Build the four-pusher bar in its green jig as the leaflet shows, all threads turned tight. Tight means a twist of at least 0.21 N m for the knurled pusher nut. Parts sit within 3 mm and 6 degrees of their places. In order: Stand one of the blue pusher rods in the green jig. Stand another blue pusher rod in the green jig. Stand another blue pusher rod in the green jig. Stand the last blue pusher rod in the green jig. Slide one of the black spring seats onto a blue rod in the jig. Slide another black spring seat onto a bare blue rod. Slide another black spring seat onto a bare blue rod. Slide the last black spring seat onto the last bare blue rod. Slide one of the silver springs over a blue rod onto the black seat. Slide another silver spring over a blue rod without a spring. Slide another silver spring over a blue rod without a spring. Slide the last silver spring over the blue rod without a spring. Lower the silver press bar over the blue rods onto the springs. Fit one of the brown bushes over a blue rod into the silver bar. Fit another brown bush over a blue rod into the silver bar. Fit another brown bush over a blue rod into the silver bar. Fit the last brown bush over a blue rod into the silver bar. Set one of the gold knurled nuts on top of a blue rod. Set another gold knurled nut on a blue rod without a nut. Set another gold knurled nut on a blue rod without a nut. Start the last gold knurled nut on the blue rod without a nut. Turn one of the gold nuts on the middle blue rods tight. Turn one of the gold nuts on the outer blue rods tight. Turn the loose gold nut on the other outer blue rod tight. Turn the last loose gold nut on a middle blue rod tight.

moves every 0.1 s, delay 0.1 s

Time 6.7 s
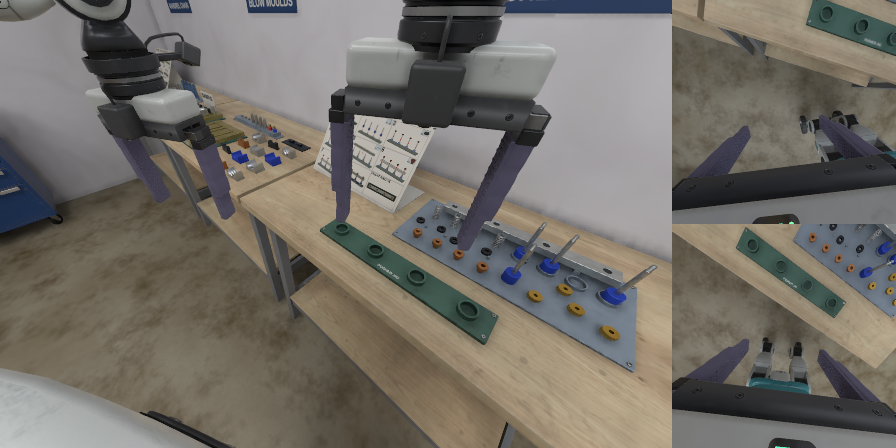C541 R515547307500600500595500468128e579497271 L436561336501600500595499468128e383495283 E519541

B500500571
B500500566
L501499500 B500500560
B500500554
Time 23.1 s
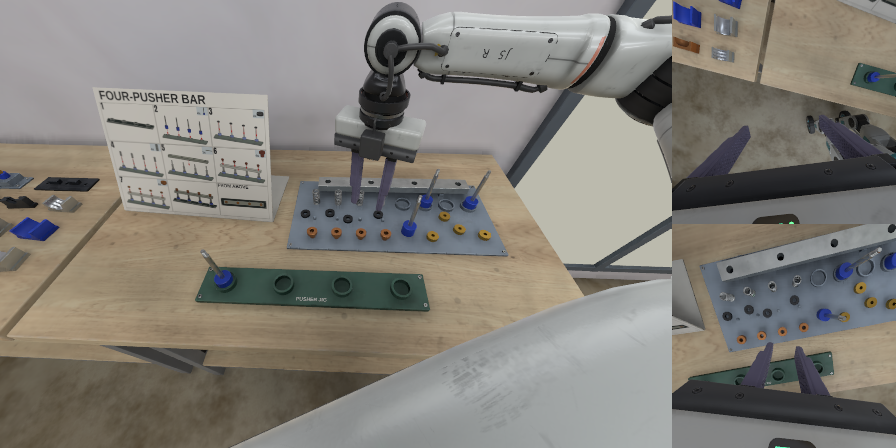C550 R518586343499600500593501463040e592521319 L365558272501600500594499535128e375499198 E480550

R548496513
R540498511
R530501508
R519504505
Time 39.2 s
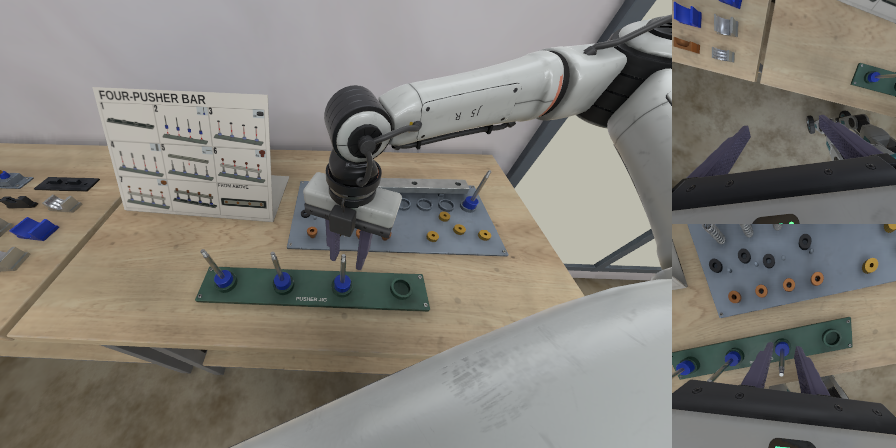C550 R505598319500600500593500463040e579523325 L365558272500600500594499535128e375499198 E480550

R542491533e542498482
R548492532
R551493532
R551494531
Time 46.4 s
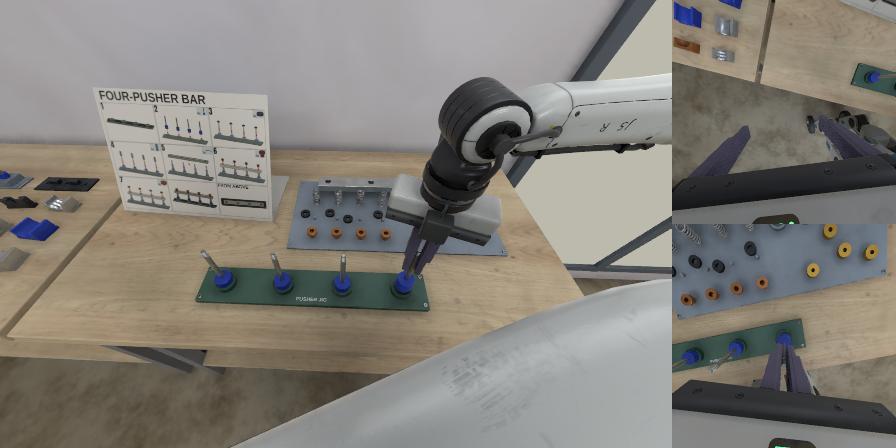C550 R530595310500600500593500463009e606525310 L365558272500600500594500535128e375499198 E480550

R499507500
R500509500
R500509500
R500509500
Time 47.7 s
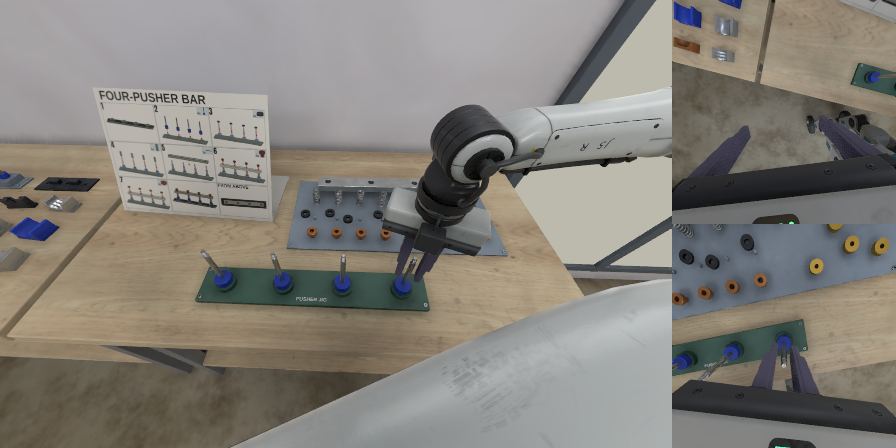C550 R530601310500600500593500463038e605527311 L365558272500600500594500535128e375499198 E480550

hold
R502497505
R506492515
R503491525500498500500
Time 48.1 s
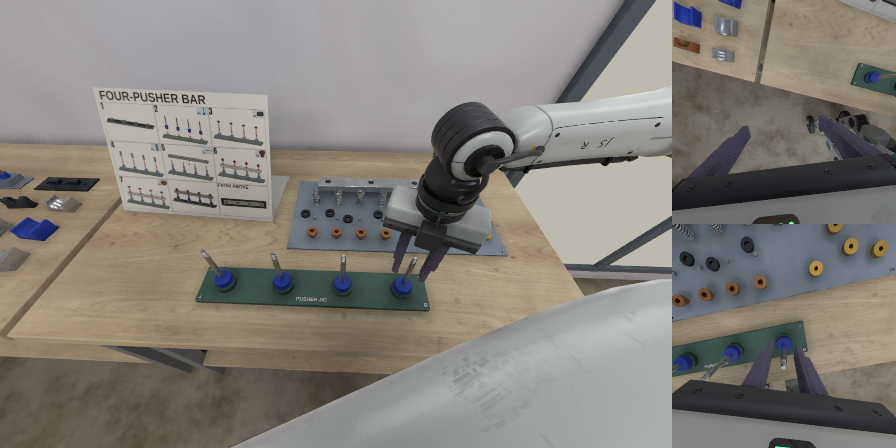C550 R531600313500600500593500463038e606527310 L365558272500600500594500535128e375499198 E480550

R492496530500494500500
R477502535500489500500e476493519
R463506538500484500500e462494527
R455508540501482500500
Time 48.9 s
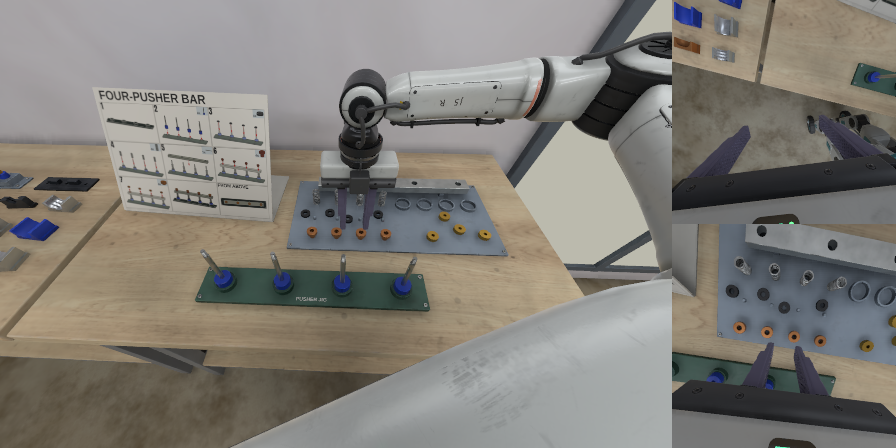C550 R501604345501600499600499507038e573528327 L365558272500600500594500535128e375499198 E480550

R451511538501481501500
R454509535501483501500
R461508529501485501500
R471506522502488501500
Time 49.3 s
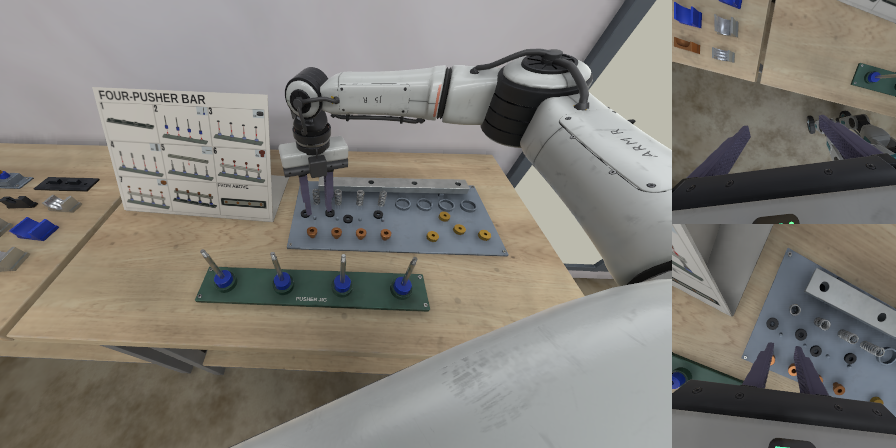C550 R481608359501600499595500532038e549532329 L365558272500600500594500535128e375499198 E480550

R480504516502492501500
R488503510501496500500
hold
R499500501
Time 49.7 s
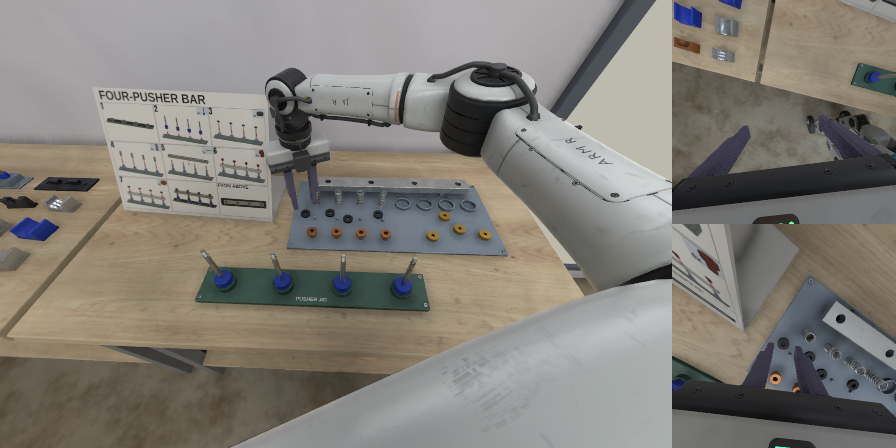C550 R476609364501600499592500539038e541534328 L365558272500600500594500535128e375499198 E480550

hold
hold
hold
R499512500
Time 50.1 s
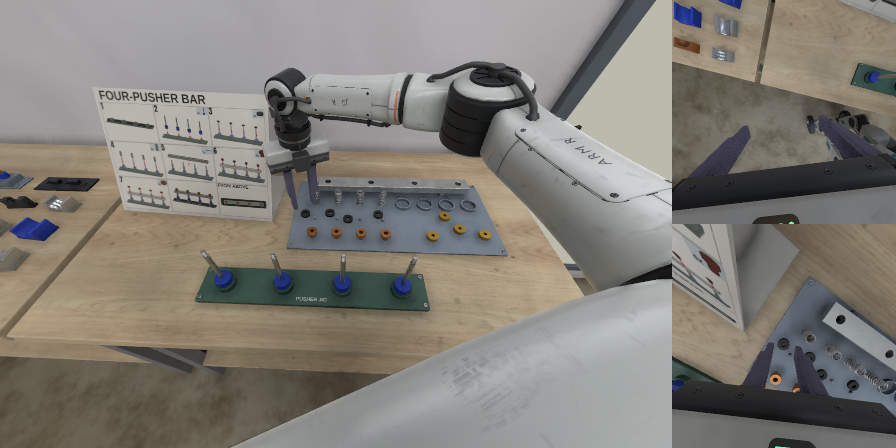C550 R476609364500600500592500539038e541534328 L365558272500600500594500535128e375499198 E480550

R499524500
R500525500500499500500
R500517501
R500509500
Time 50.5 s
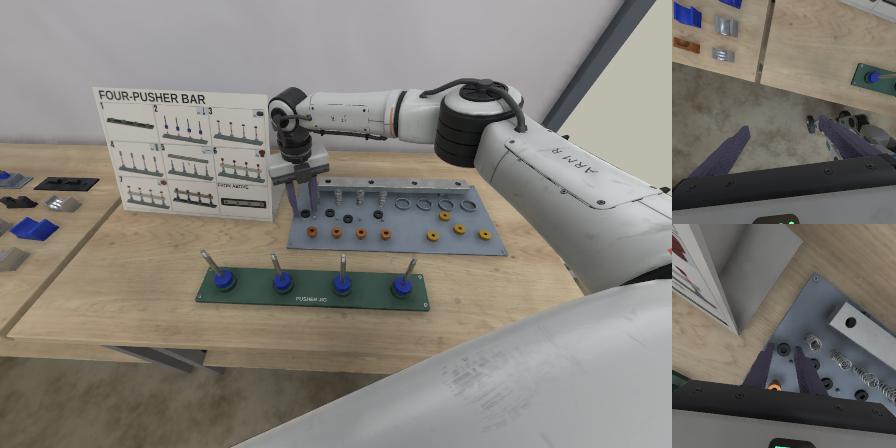C550 R475619364500600500592500540038e540539328 L365558272500600500594500535128e375499198 E480550

hold
hold
hold
R500499500500500501462
hold
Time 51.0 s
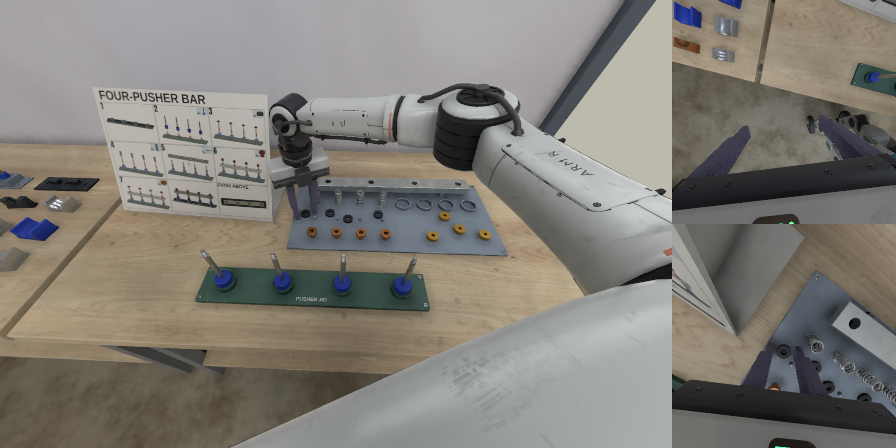C550 R475619364500600500592500540038e540539328 L365558272500600500594500535128e375499198 E480550

hold
hold
hold
hold
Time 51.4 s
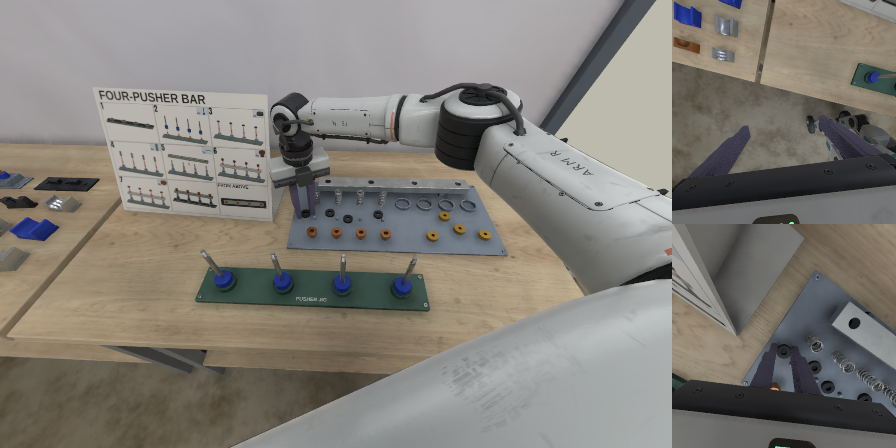C550 R475619364500600500592500540025e540539328 L365558272500600500594500535128e375499198 E480550

R499493500
R498479498500501500500
R495467494500503500500e500479500 Le500500499
R492462489500506499500
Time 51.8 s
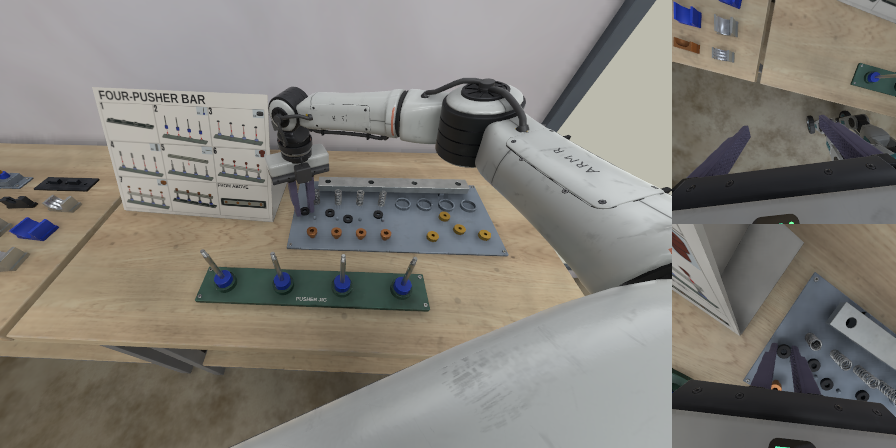C550 R475613363499600500592501539025e541534328 L365558272500600500594500535128e375499198 E480550

R487462482500509499500
R481465475499512500500
R476471468499514500500
R472476463500517500500
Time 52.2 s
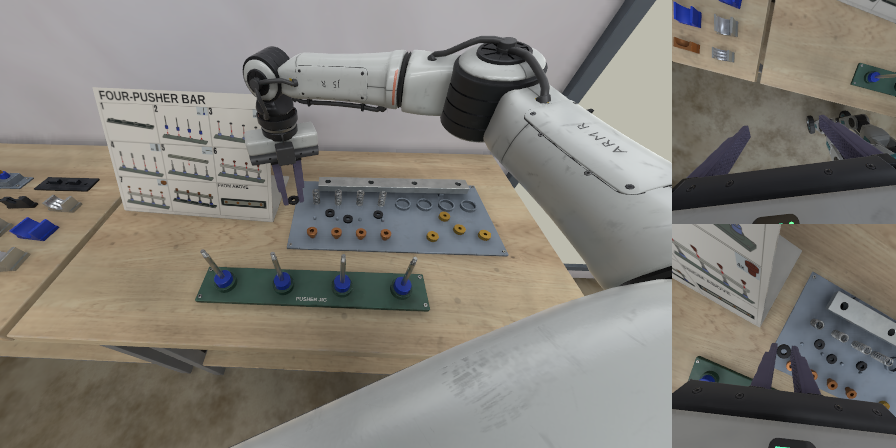C550 R468597355500600500597500524025e537525327 L365558272500600500594500535128e375499198 E480550

R469481460500519500500
R467485458499521500500
R466488456499521500500
R467489457500520500500
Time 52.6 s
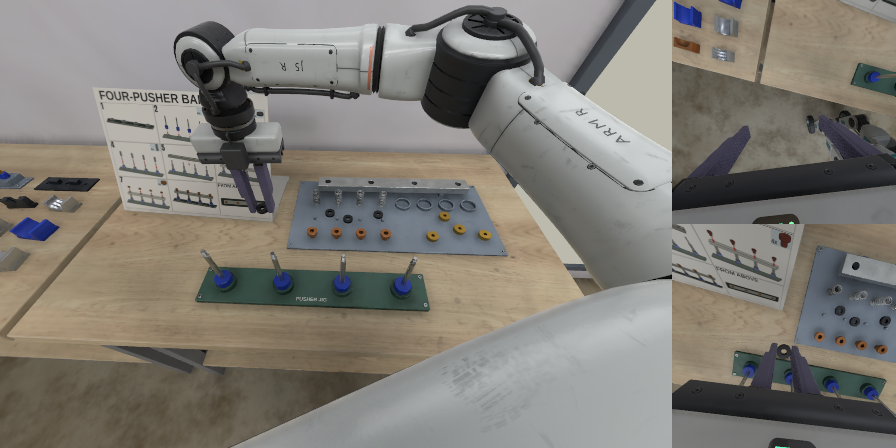C550 R454589336500600500600500494025e526521323 L365558272500600500594500535128e375499198 E480550

R471491462500519500500
R475492468500516501500
R481494476500512501500
R487496484499508500500
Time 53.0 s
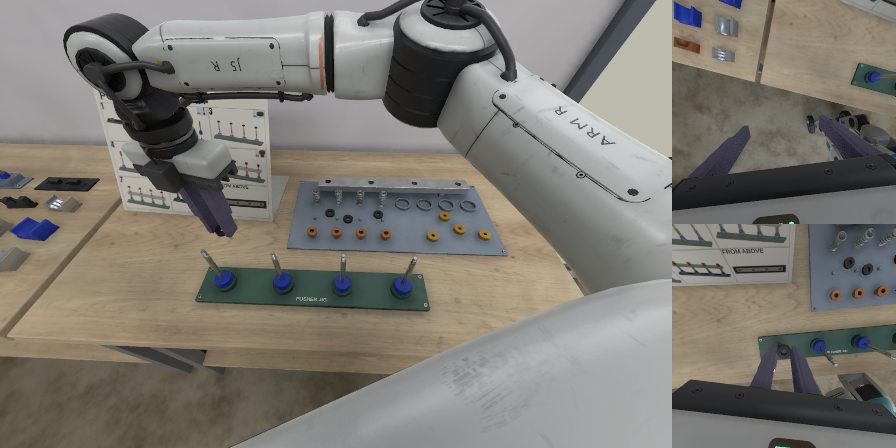C550 R442585320500600501595500469025e516518317 L365558272500600500594500535128e375499198 E480550

R493498491499505500500
R497499496
hold
hold
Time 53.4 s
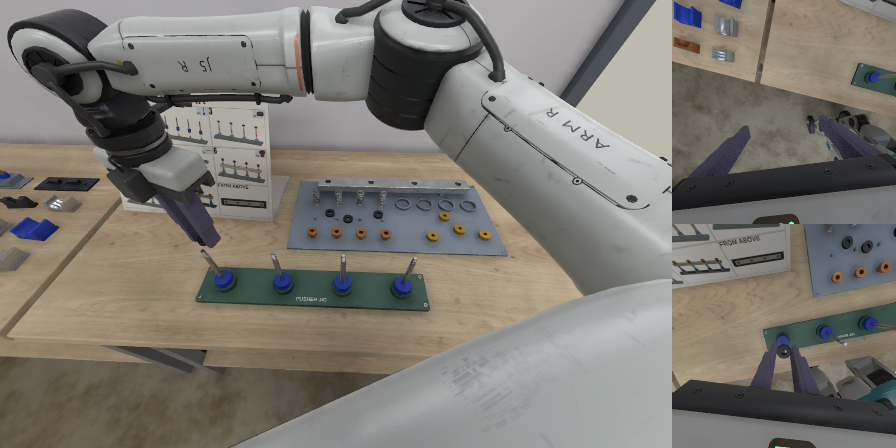C550 R439584317500600500593500463025e514518316 L365558272500600500594500535128e375499198 E480550

hold
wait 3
R498501494
R496501488
R496503490
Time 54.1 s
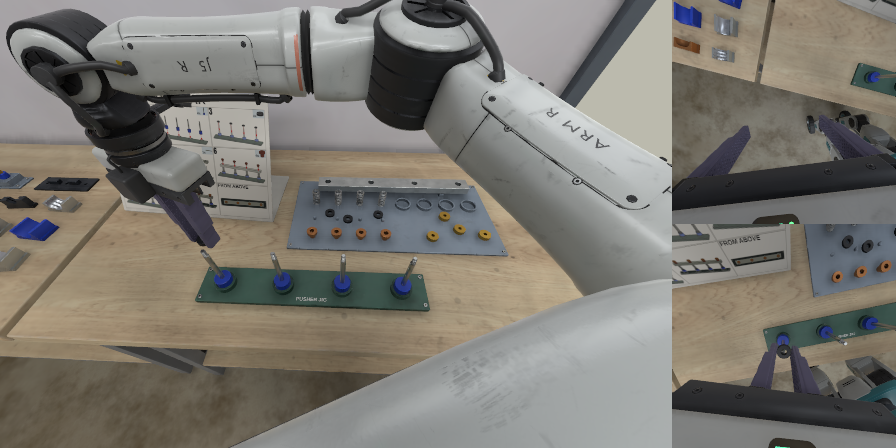C550 R439584315500600500593500463025e513518315 L365558272500600500594500535128e375499198 E480550

R498505496
R499507499
R500509500
R500511500
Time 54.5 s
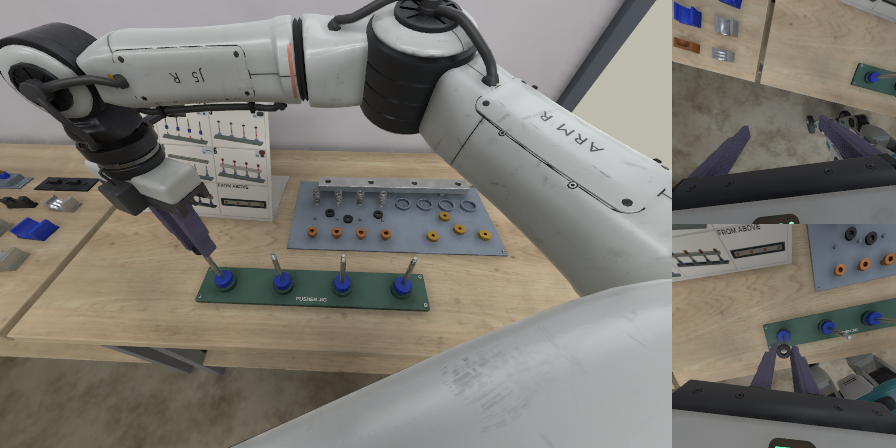C550 R438587313500600500593500463025e513519315 L365558272500600500594500535128e375499198 E480550

R500513500
R500518500
R500524500
R500529500
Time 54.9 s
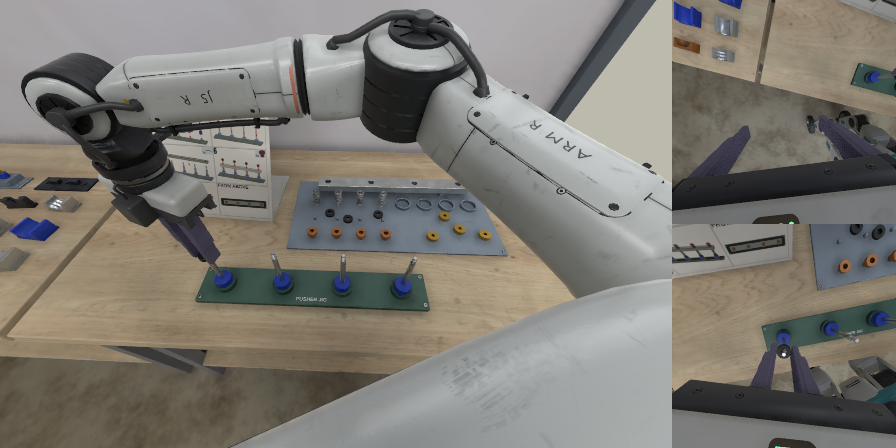C550 R438594313500600500593500463025e513523316 L365558272500600500594500535128e375499198 E480550

R500531500
R500530500
R500526500
R500518500
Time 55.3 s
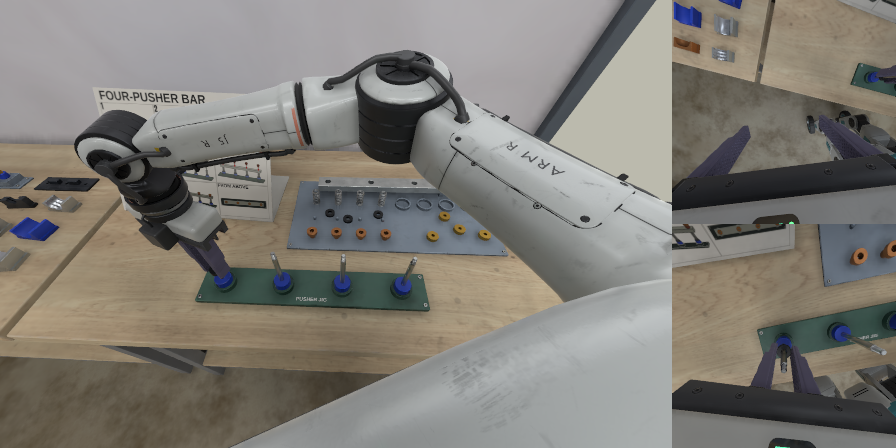C550 R438607313500600500593500463025e512530316 L365558272500600500594500535128e375499198 E480550

R500510501
R500505501
hold
hold
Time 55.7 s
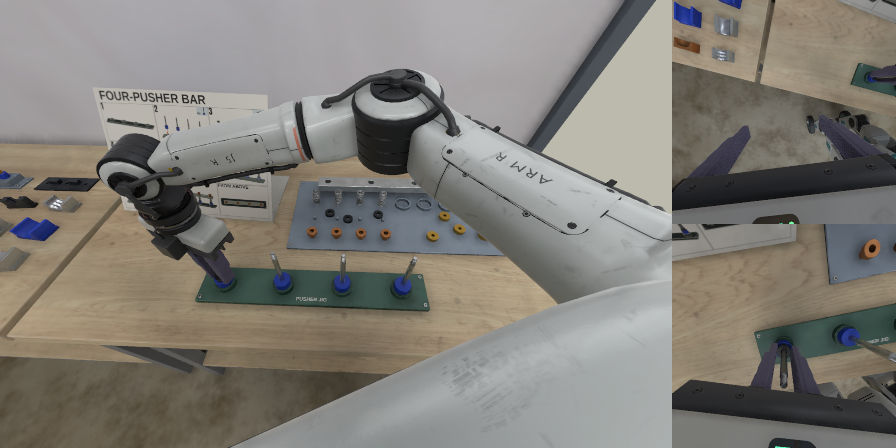C550 R438611313500600500593500463025e512531317 L365558272500600500594500535128e375499198 E480550

R500500500
hold
hold
hold
R500500500500500500513
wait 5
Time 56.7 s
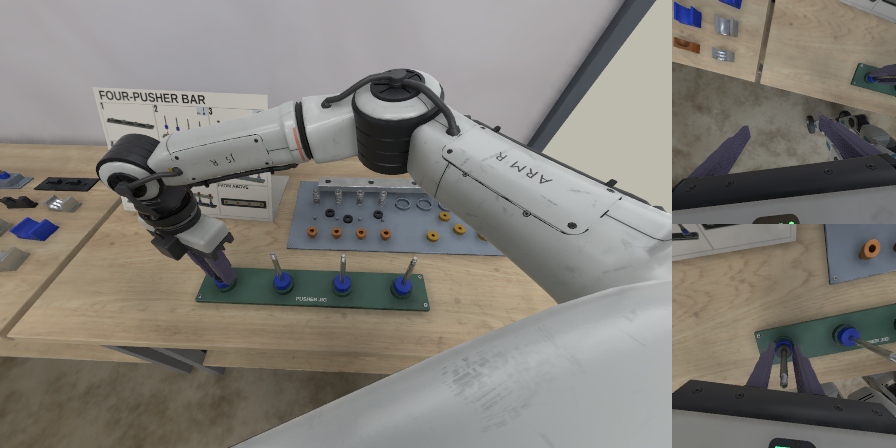C550 R438611313500600500593500463038e512531316 L365558272500600500594500535128e375499198 E480550

R500499500
R500488501
R500474501
R502463501500499500500
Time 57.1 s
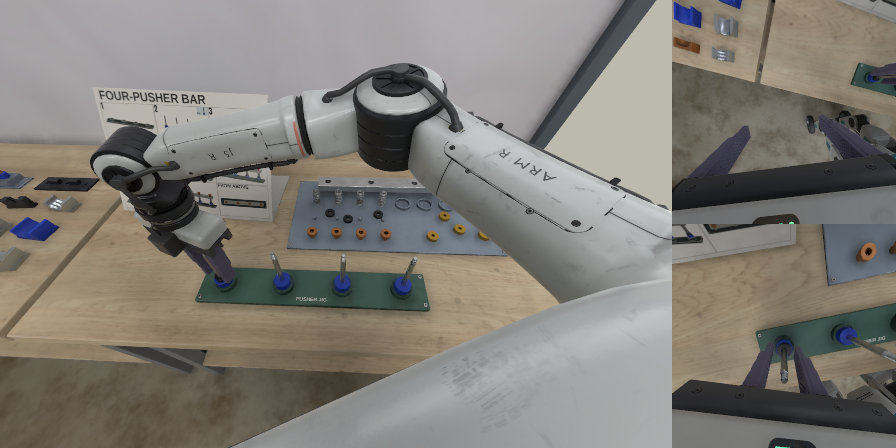C550 R438605314500600500593500463038e512528317 L365558272500600500594500535128e375499198 E480550

R503457502
R505455504500499500500
R507454507500498500500
R512457512500496500500
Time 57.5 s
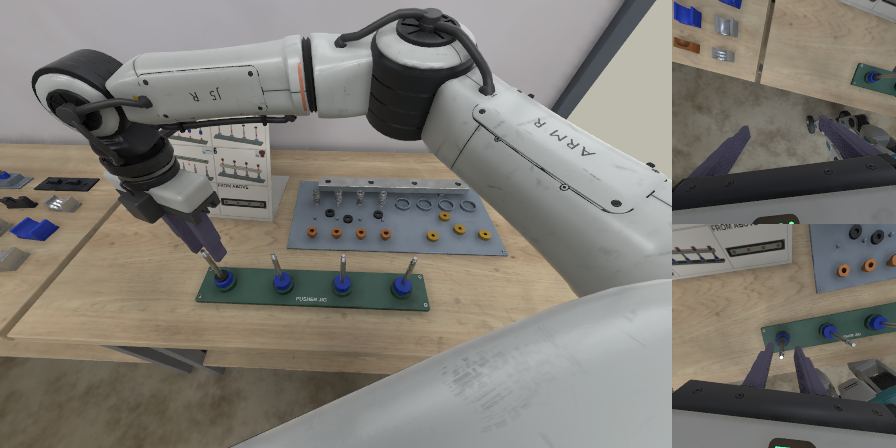C550 R440586315500600500594500465038e516519317 L365558272500600500594500535128e375499198 E480550

R518461517500495500500
R525476523500494500500
R530493529500492499500
R534510533500490499500
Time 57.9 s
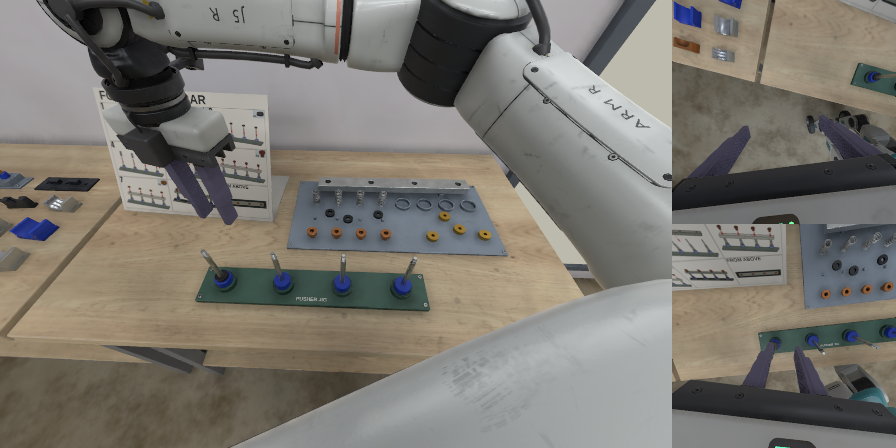C550 R450575325500600500597500474038e525514321 L365558272500600500594499535128e375499198 E480550

R537524535500490500500
R538531535500490500500
R537533535500490499500
R536533534500490499500
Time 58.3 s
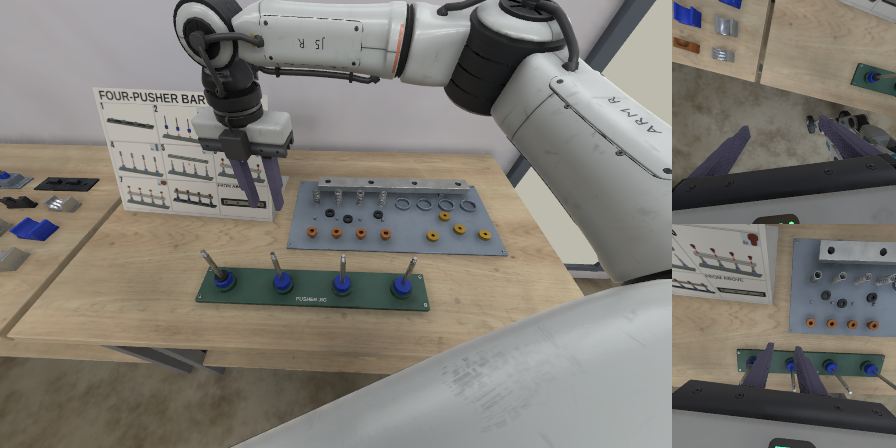C550 R467587341500600500600500490038e541521327 L365558272500600500594499535128e374499198 E480550

R536533534500490500500
R537532534500490500500
R536531534500490500500
R531527530501491500500e517510502
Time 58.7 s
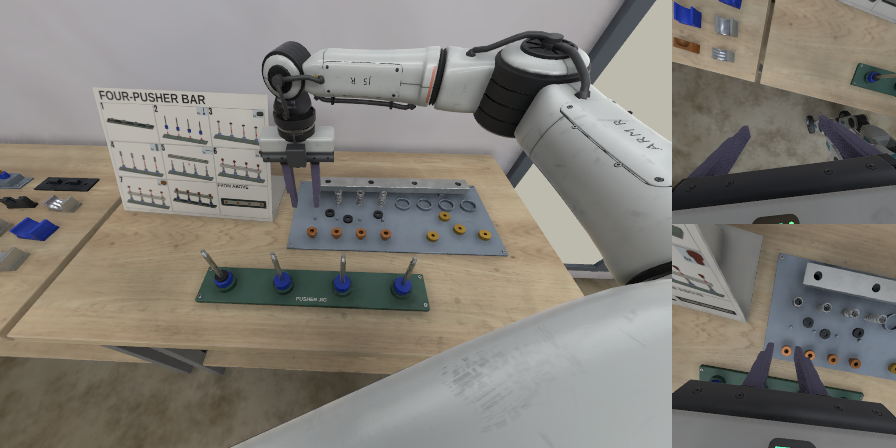C550 R483601356500600499600500506038e553530330 L365558272500600500594499535128e374499198 E480550

R525522525501493500500
R518516517500495500500
R513511512500497500500
R506505507
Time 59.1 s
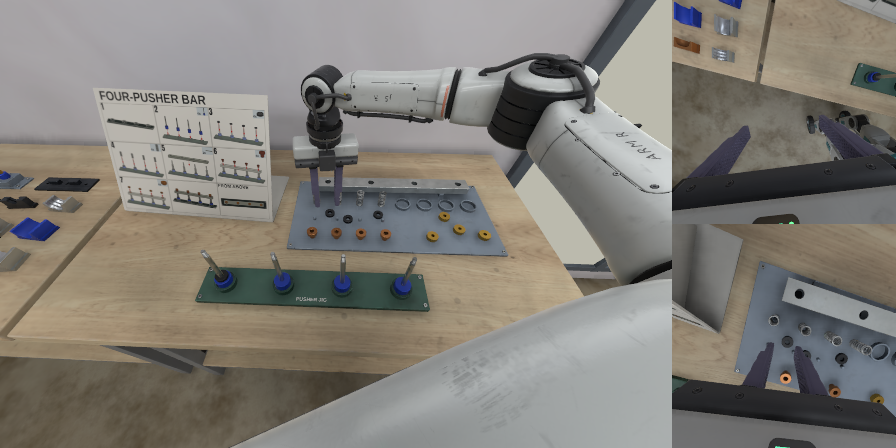C550 R491609365499600499599501514038e558533330 L365559272500600500594500535128e374499198 E480550

R502502502
hold
hold
hold
R500506499500493499500
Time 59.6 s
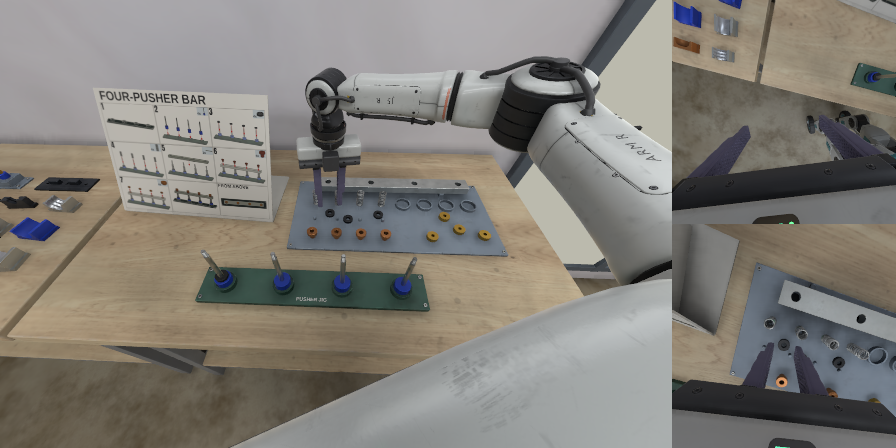C550 R492610365499600500599501514038e558533330 L365559272500600500594500535128e375499198 E480550

R500513499500487499500
R500518499500490500500
R500519499
R500516499
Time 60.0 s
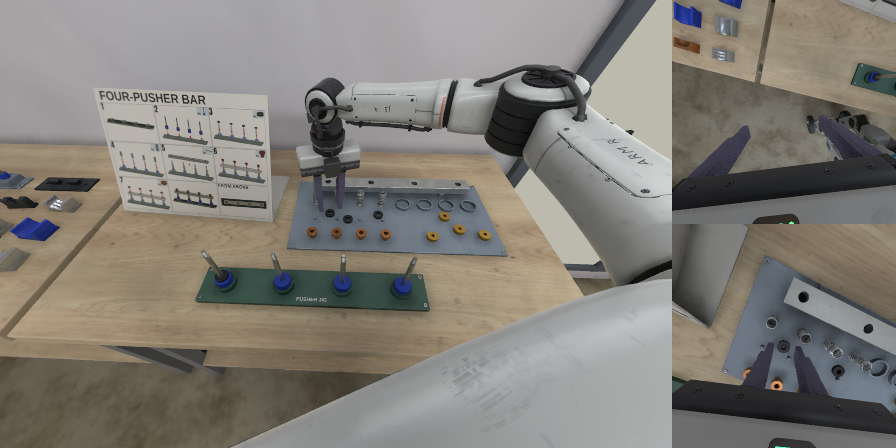C550 R492616365500600500596500527038e557537330 L365559272500600500594500535128e375499198 E480550

R500510500
R499505500
hold
R500500500
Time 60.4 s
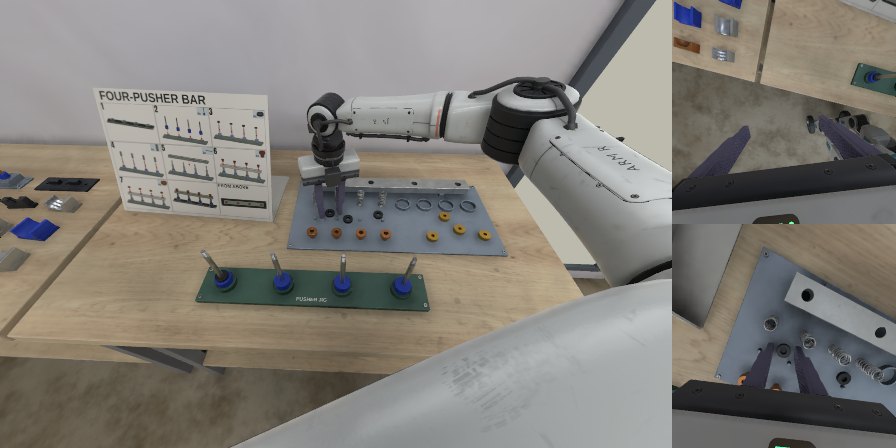C550 R492620365500600500596500527038e557538330 L365559272500600500594500535128e375499198 E480550

hold
R500500500500499500462
hold
hold
hold
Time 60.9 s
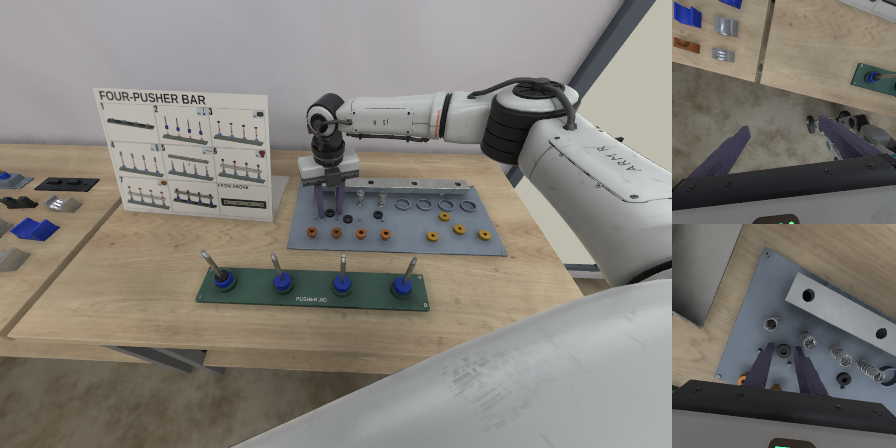C550 R492620365500600500596500528038e557538330 L365559272500600500594500535128e375499198 E480550

hold
hold
R500497500
R500486499500501500500
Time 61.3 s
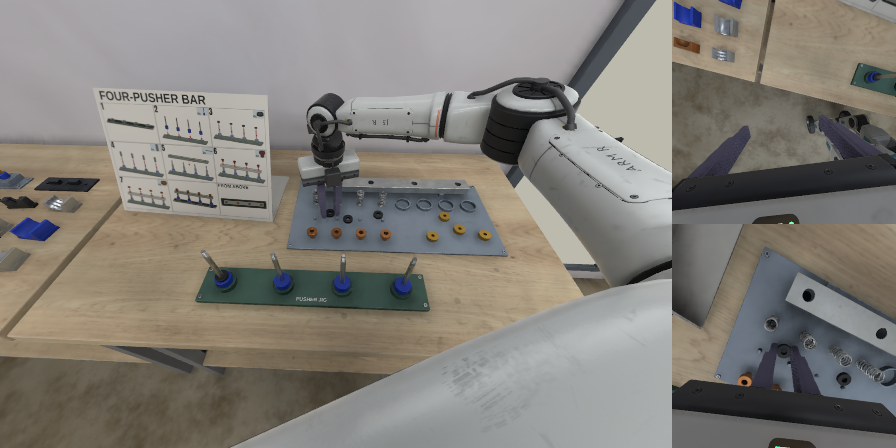C550 R492620365500600500596500528025e557538330 L365559272500600500594500535128e375499198 E480550

R499473498
R497464494500502500500
R495460489500504500500
R492461482500507500500
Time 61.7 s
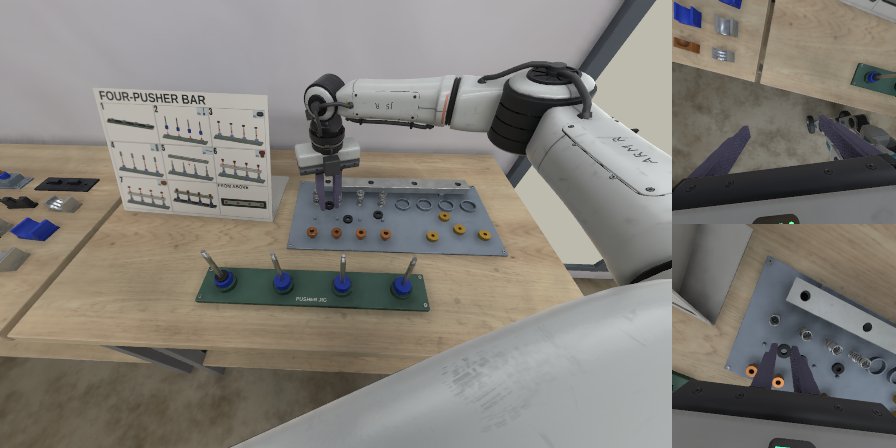C550 R491607363500600500597500525025e558531330 L365559272500600500594500535128e375499198 E480550

R489464475500510500500
R486469467499513499500
R482475461499515500500
R480482456499517500500e490485498
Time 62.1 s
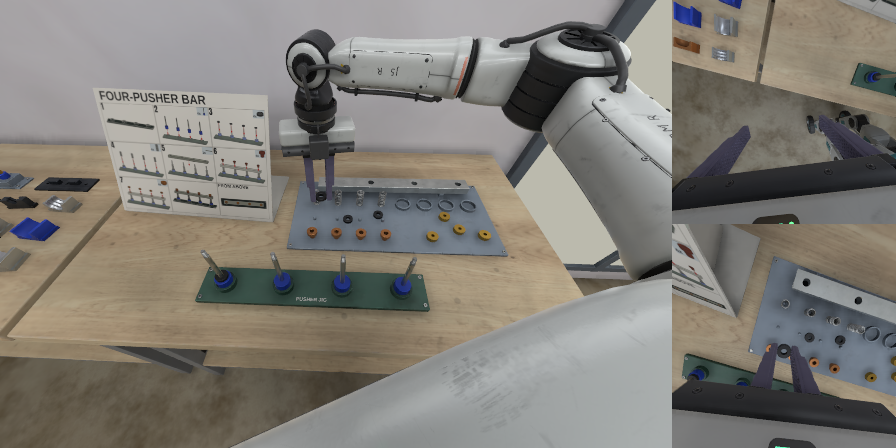C550 R486592350500600501600500508025e557524329 L365559272500600500594500535128e375499198 E480550

R479487453499518500500e486486498
R478491452499518500500e483490498
R479493454500518500500e482490497
R482494461500516500500
